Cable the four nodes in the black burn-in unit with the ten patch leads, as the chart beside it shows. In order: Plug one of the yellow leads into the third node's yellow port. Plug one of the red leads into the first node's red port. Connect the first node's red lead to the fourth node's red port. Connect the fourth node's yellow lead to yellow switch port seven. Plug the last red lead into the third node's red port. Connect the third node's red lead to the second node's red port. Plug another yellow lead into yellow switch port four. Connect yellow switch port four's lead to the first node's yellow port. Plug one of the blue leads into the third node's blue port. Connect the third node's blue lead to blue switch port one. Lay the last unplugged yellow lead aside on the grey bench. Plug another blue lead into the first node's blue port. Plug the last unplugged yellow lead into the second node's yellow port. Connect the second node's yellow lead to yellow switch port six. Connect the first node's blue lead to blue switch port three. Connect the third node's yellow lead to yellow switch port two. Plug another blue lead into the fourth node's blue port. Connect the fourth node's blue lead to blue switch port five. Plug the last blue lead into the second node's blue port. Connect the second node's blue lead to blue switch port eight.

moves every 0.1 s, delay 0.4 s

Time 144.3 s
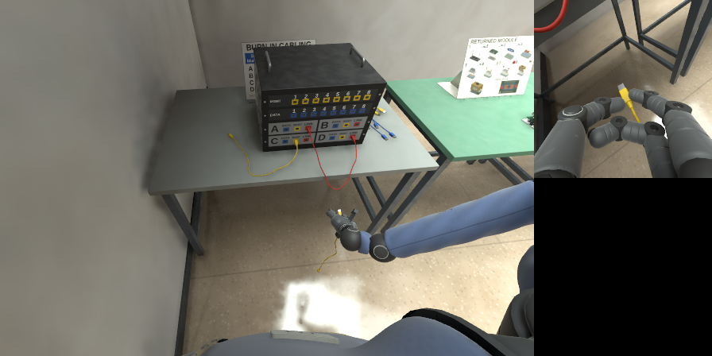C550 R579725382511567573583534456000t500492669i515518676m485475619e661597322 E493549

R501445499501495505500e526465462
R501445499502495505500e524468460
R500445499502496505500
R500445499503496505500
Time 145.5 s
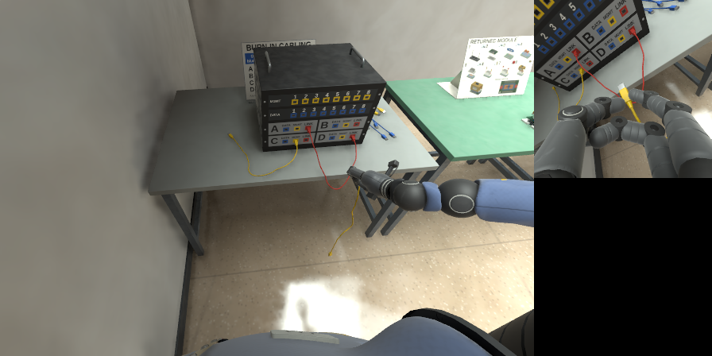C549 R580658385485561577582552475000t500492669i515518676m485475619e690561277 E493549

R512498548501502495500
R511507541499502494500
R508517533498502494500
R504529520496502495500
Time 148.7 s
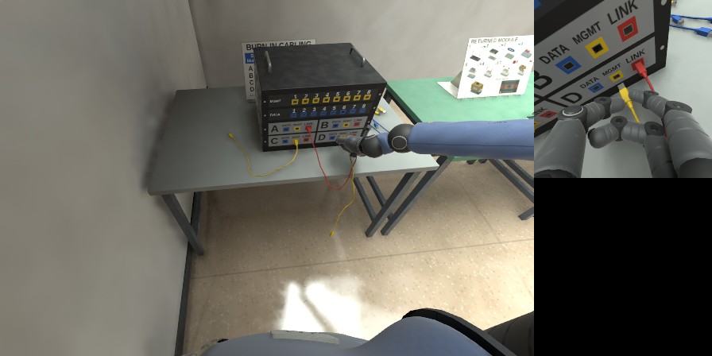C550 R588676444497566575588537471000t500492669i515518676m485475619e670563320 E493549

hold
hold
hold
R498498504497499501500
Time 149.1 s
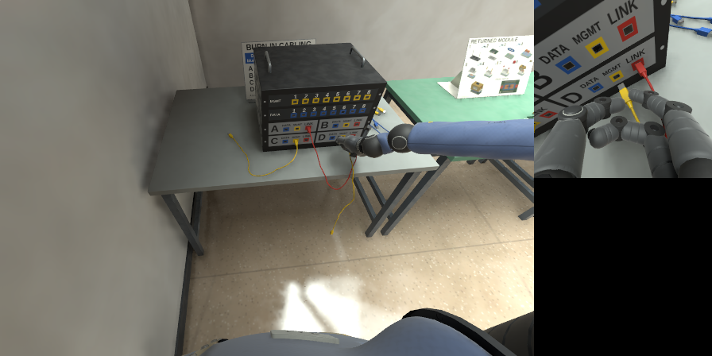C550 R588676444497566575588537471000t500492669i515518676m485475619e670563320 E493549

R498498509495498503500
R498497511493498503500
R499497510493499503500
R498497506
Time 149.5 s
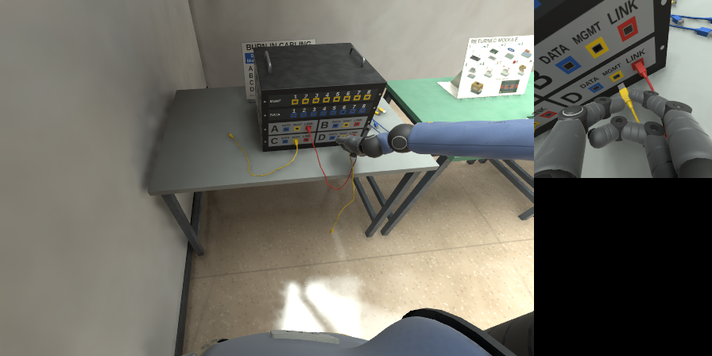C550 R588677444496566575588537471000t500492669i515518676m485475619e670563320 E493549

R499498501
hold
hold
hold
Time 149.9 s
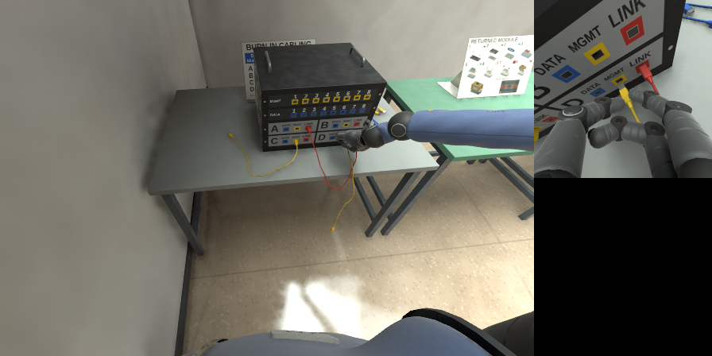C550 R587676449492572569587539470000t500492669i515518676m485475619e668562323 E493549

hold
hold
hold
hold
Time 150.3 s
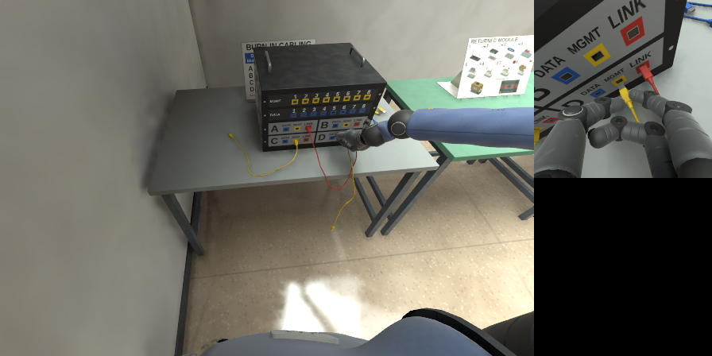C550 R587676449492572569587539470000t500492669i515518676m485475619e668561323 E493549

hold
hold
hold
hold
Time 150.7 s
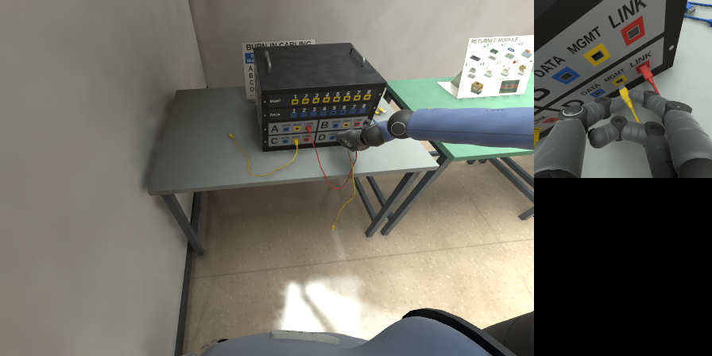C550 R587676449492572568587539470000t500492669i515518676m485475619e668561323 E493549

hold
hold
R499498501500500501500
R499499502
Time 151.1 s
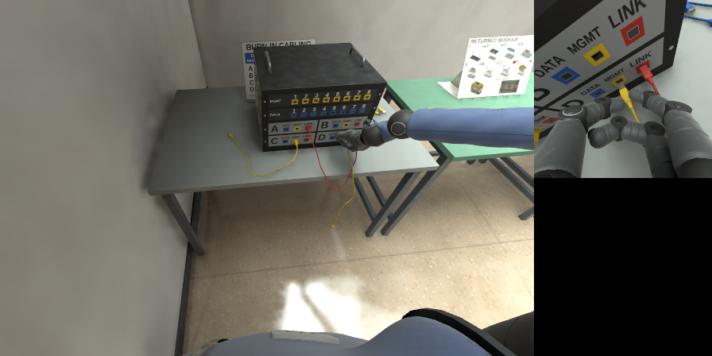C550 R587676449492572568587539470000t500492669i515518676m485475619e668561323 E493549

R499499503501500501500
R499498503
R499498503
R499498503500500501500
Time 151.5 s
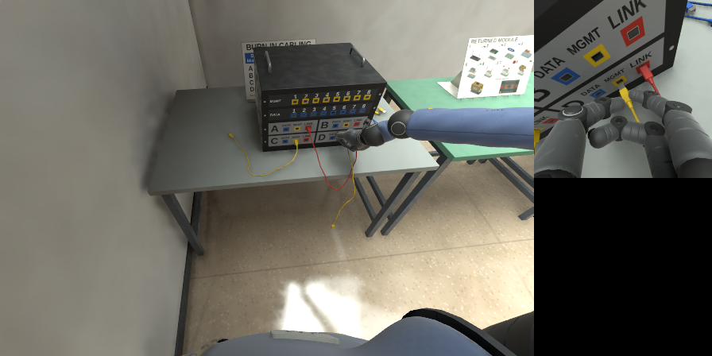C550 R587676449491572568587539470000t500492669i515518676m485475619e668561323 E493549

R499498502500500502500
R499498502500500502500
R500498502500500502500
hold
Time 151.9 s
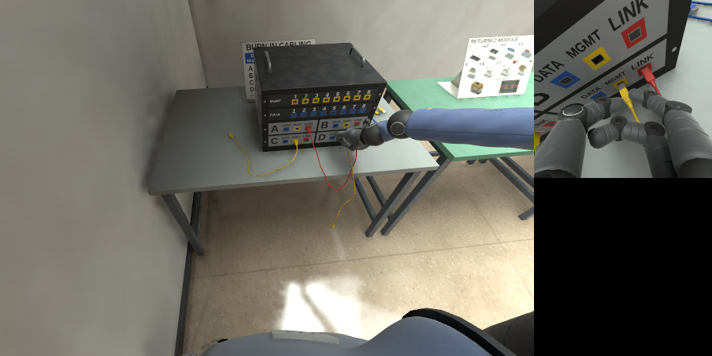C550 R587677451490572569586540470000t500492669i515518676m485475619e667562324 E493549

R499499501500500499500
R499499501501500496500
R499499502501500495500
R499499502501500496500
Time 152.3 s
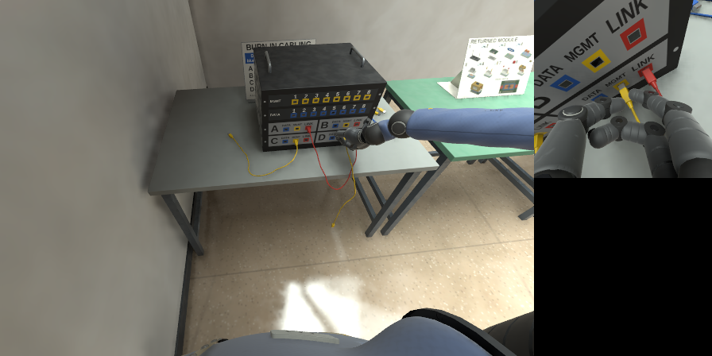C550 R587677452488572569585543470000t500493669i515518676m485475619e667562324 E493549

hold
hold
R499498502500500501500
R499498502499500503500
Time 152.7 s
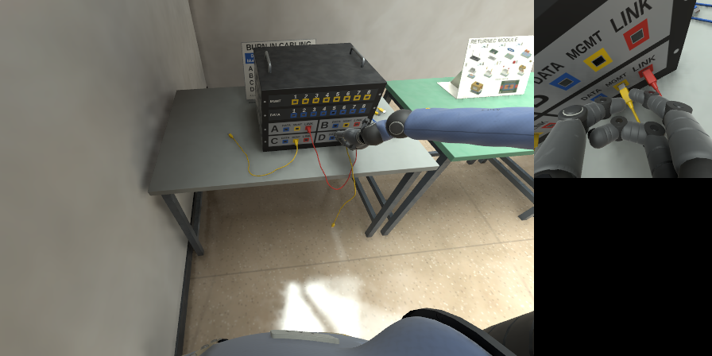C550 R587677452491572569587539470000t500493668i515519677m485475619e666562325 E493549

hold
hold
hold
R498498504
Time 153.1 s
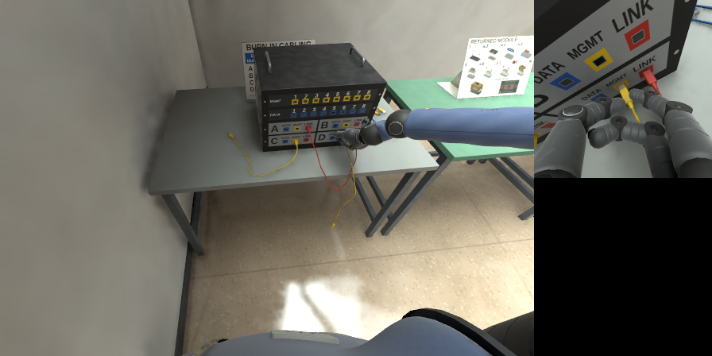C550 R587677452491572569587539470000t500493668i515519677m485475619e666562325 E493549

R497498507
R497498509
R497498509
R497499509
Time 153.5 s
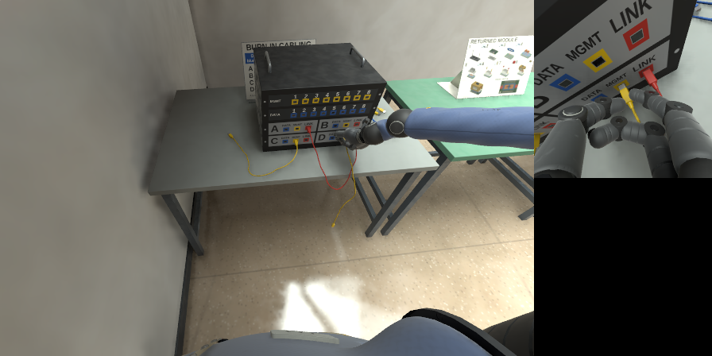C550 R587677452490572569587540470000t500493668i515519677m485475619e666562325 E493549

R497499509
R497499509
R497499508
hold
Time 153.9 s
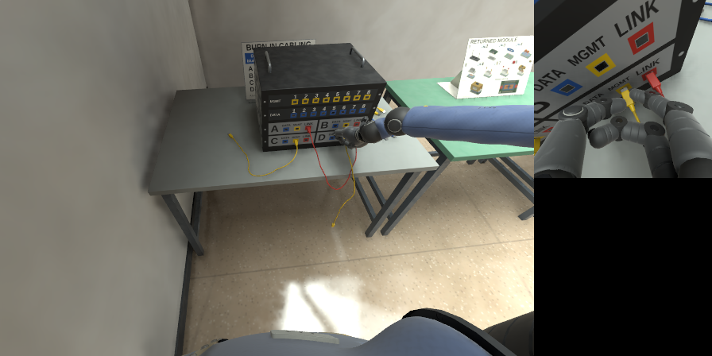C549 R586677455490572569586540470000t500494668i515520677m485475619e665562327 E493549

hold
R499499503
R501499500
R501499497
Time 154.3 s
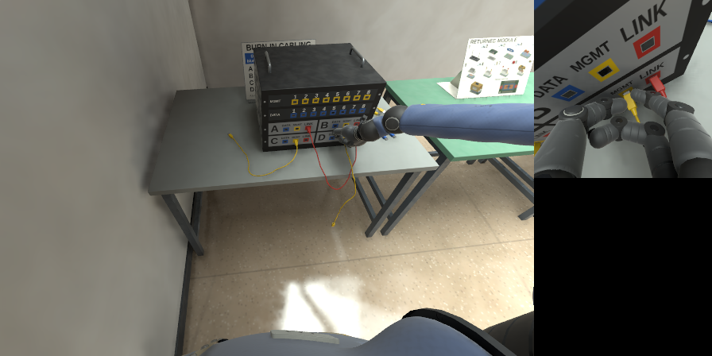C549 R585677457491572569586540470000t500495667i515521677m485475619e664563329 E493549

R502499495
R501499495
hold
hold
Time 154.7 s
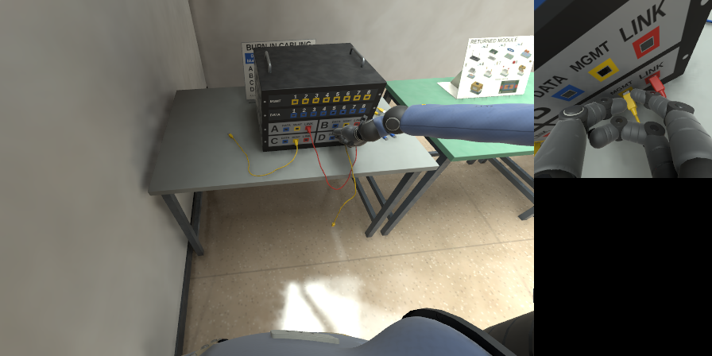C550 R586677456491572569586540470000t500495667i515521677m485475619e664563328 E493549

Rt500486502i500510500
Rt500489500i500512501
Rt500489500i500513501
Rt500494499i500509501
